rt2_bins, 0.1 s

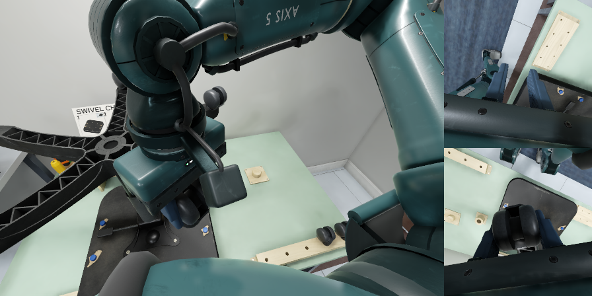R 249 -42 523, -4 -2 -100, -46 89 0, 47. L 198 473 336, 0 0 -100, 100 0 0, 30. Base. Head -22 44. Camera 105 -31 767, 67 -28 -69, -38 -92 0

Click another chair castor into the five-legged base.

0 128 128 124 128 128 128 167 128 128 128 128 128 128 186 128 128 128 128 128
